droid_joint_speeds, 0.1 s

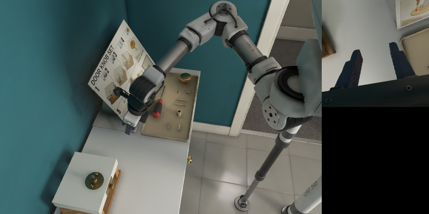R joints 58 107 -98 120 -94 70 75, 720 1 134, 26 -4 -96, -18 -98 -1, 44. Torso joints 655. Base. Camera 492 546 926, 13 -63 -76, -98 -19 -1

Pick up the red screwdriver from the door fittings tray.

[0.14, 0.03, -0.09, 0.11, -0.18, 0.05, 0.72, 0.60, -0.001, 0.000, 0.000, 0.00]
